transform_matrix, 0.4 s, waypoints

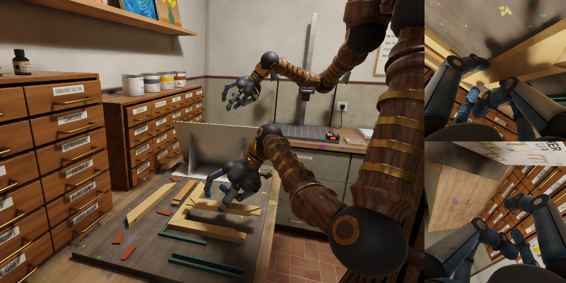R 586 -392 1207, 59 -17 -79, 76 -22 61, 6, tips 0 34 122, 35 0 179, 0 60 179, -35 0 179. L 502 106 958, 47 0 -89, -89 1 -47, 6, tips 0 -34 122, 30 0 180, 0 -60 179, -26 -1 181. Base. Camera 331 886 1423, 26 -92 -29, -96 -28 2
right matrix: 0.283 0.757 0.589 0.586 0.959 -0.223 -0.173 -0.392 0.000 0.614 -0.789 1.207; gripper: 0.006; thumb: 0.000 0.034 0.122; index: 0.035 0.000 0.179; middle: 0.000 0.060 0.179; ring: -0.035 0.000 0.179
left matrix: -0.006 -0.885 0.465 0.502 -1.000 0.005 -0.002 0.106 0.000 -0.465 -0.885 0.958; gripper: 0.006; thumb: 0.000 -0.034 0.122; index: 0.030 0.000 0.180; middle: 0.000 -0.060 0.179; ring: -0.026 -0.001 0.181
base: 0.000 0.000 0.000

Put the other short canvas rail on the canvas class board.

right matrix: 0.282 0.757 0.590 0.586 0.959 -0.223 -0.173 -0.392 0.001 0.615 -0.789 1.207; thumb: 0.000 0.034 0.121; index: 0.035 0.001 0.178; ring: -0.035 0.001 0.178
left matrix: 0.032 -0.884 0.465 0.496 -0.999 -0.030 0.013 -0.005 0.002 -0.466 -0.885 0.958; thumb: 0.000 -0.034 0.121; index: 0.023 0.000 0.177; ring: -0.018 -0.001 0.177
base: 0.001 0.000 0.000
